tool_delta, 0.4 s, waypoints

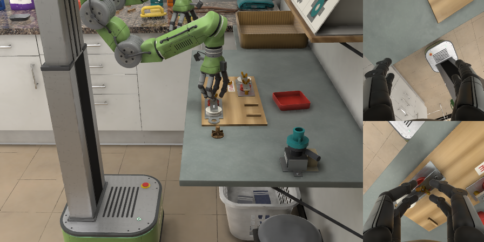R 96 671 1423, 1 100 0, 70 0 71, 24, tips 18 -20 146, 18 20 147, -18 20 147, -18 -20 147. L -4 559 1811, 0 100 -2, -57 -2 -82, 126, tips 18 74 147, 18 -74 147, -18 -74 147, -18 74 147. Base. Camera 726, -1 48 88, 100 3 0

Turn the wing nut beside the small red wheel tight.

R499501500498498410501t500500500i500500500m500500500r500499500 L500500499500500500500 B500500500
